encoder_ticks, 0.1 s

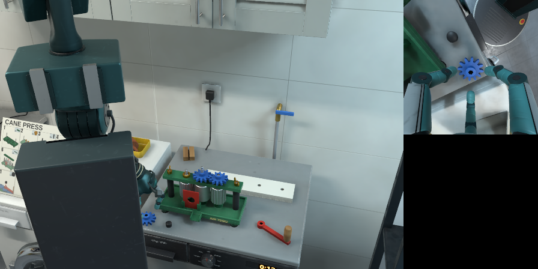R joints 9 -3 106 -39 -92 -106, 356 -115 909, 0 0 -100, -3 100 0, 62, tips 0 -39 152, 34 20 153, -34 20 153. Torso joints 828. Base. Camera -782 -109 1929, 83 -16 -54, -20 -98 -2
2153,2009,3250,1603,996,841,62,0,-39,152,34,20,153,-34,20,153,828,0,0,2048

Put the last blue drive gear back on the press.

2153,2009,3239,1604,1005,847,60,0,-37,152,32,18,153,-32,18,153,828,0,0,2048
